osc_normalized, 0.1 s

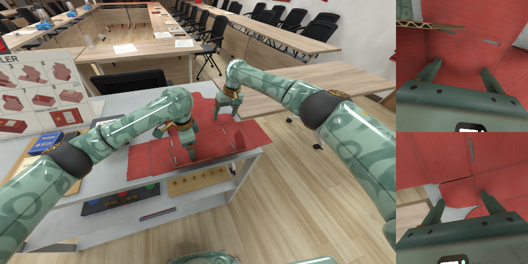R 677 -201 15, 0 6 -100, -16 99 6, 85. L 521 -16 16, 2 -11 -99, 99 16 0, 94. Base. Head -8 48. Camera 213 -10 437, 66 -9 -75, -13 -99 0

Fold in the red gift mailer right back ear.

[0.000, 0.000, 0.000, 0.000, 0.000, 0.000, -0.55, 0.000, 0.000, 0.000, 0.000, 0.000, 0.000, -0.71, 0.000, 0.000, 0.000, 0.000, 0.000]
